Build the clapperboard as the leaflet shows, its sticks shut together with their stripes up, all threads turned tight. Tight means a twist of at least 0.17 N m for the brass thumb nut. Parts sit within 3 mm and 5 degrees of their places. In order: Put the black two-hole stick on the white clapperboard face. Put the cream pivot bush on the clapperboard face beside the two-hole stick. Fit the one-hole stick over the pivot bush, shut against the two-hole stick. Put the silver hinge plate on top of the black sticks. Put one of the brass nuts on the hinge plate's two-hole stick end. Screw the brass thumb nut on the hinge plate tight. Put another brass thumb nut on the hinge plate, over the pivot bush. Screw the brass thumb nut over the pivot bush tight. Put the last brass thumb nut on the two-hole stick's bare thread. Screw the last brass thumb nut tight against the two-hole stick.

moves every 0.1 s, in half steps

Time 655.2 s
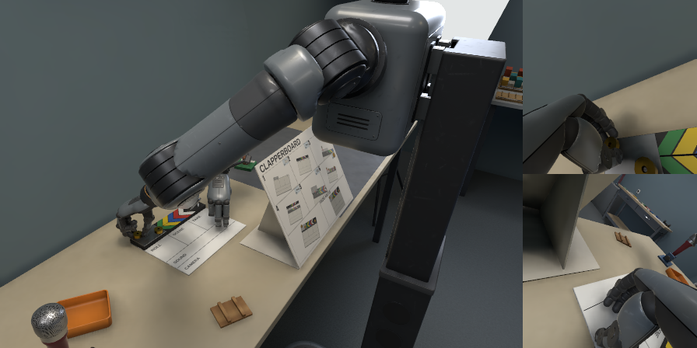C529 R477672490500600500502500400034t517522624i526572625m506572624r487540566e535566541 L420668465500600499598500480016t518470623i525439624m506438625r487460563e467575384

L497502499501614497500r500500497
L497504499502614496500
Ri500502500 L498504501503614498500r500500497
L497502499503614498500
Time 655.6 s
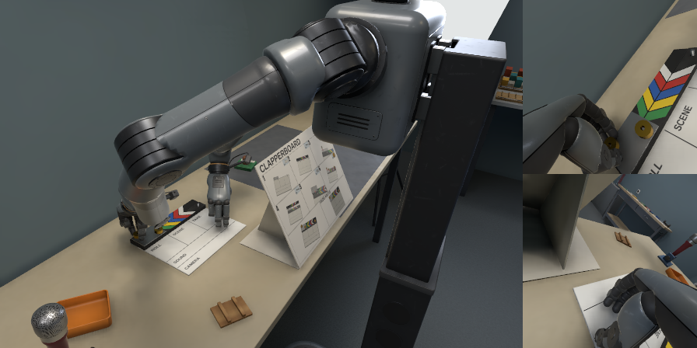C529 R477672490500600500502500400034t517521623i526572625m506572624r487540566e535566541 L421668465500600500549500413015t517471623i525439624m506438624r487460560e460563382

L496502500501612497500e468460584
L494502501501612497500i500505498r500499499
L496500500499600498500
L494500501499576498500
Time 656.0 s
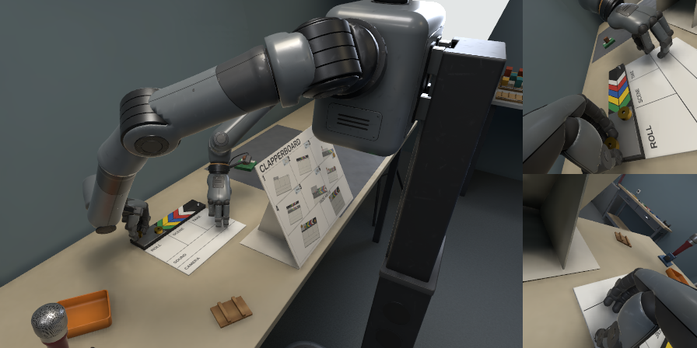C529 R477672490500600500502500400034t517522623i526573624m506572624r487540566e535566541 L421668464500600500471500404015t517471623i525440624m506438624r487459558e457560399

L495500503499546498500r500499499
L496500505500520500500
hold
hold
